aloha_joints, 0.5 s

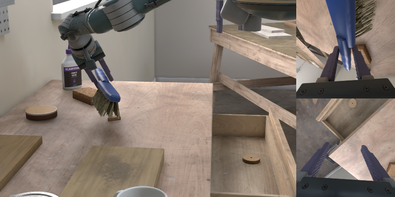R joints 89 35 -84 115 -88 95 -100, 295 -104 235, 0 0 -100, 0 100 0, 80. L joints 37 55 -43 62 104 -63 -30, 409 292 97, 31 -55 -78, 32 83 -46, 32. Torso joints 703. Camera -856 972 449, 80 -53 -27, -55 -83 -1
[0.640, 0.961, -0.742, 1.087, 1.822, -1.105, -0.519, 0.40, 1.552, 0.618, -1.465, 2.011, -1.544, 1.663, -1.747, 1.00, 0.703]

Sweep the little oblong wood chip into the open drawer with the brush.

[0.716, 0.870, -0.742, 0.838, 1.797, -1.156, -0.660, 0.00, 1.552, 0.617, -1.465, 2.009, -1.544, 1.663, -1.748, 1.00, 0.703]
